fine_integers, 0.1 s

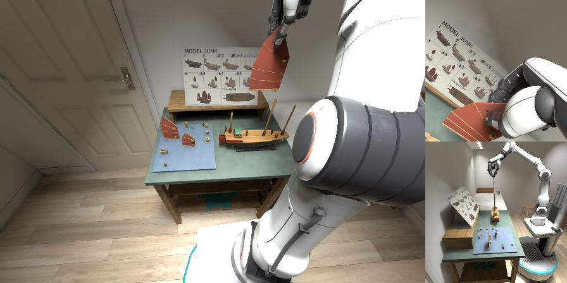R 575 -149 509, 10 -1 -99, 99 -2 10, 0, tips 23 57 176, 34 75 177, 12 73 178, -14 61 80, -30 55 76. Base. Head -8 47. Camera 20 145 648, 67 -9 -73, -14 -99 0
57518,-14933,50877,21836,21460,1029,0,2318,5671,17592,3375,7468,17690,1240,7295,17776,-1420,6058,7977,-2972,5474,7608,0,0,0,-1398,8215

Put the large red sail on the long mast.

57109,-16116,50414,21902,21460,884,0,2535,8617,16309,3028,6292,17125,767,5718,16891,-1452,6100,7881,-2856,5471,7675,1,-17,0,-1398,8205
